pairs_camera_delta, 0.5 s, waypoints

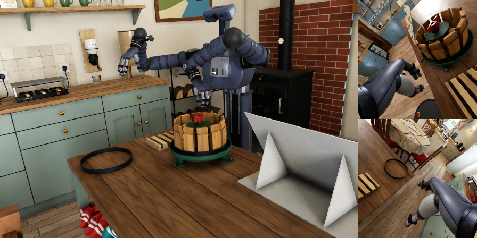R -256 -260 1543, 7 95 30, -64 28 -72, 96, tips 15 -12 123, 21 106 124, 4 106 125, -13 107 122, -28 104 102. L 119 -74 1462, 9 96 27, -54 -18 82, 20, tips 14 -29 125, 24 -65 125, 7 -65 125, -10 -40 66, -22 -39 59. Base. Camera 560, -7 -95 -30

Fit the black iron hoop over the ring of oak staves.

R: position x=+9 y=+112 z=+36 thumb thumb_x=+0 thumb_y=+0 thumb_z=+0 | L: position x=+9 y=+111 z=+35 grip=-1 thumb thumb_x=+0 thumb_y=+0 thumb_z=+0 index index_x=+0 index_y=-1 index_z=+0 middle middle_x=+0 middle_y=+0 middle_z=+0 ring ring_x=+0 ring_y=+0 ring_z=+0 little little_x=+1 little_y=+0 little_z=+0 | base forward=+0 left=+0 turn_left=+0.0
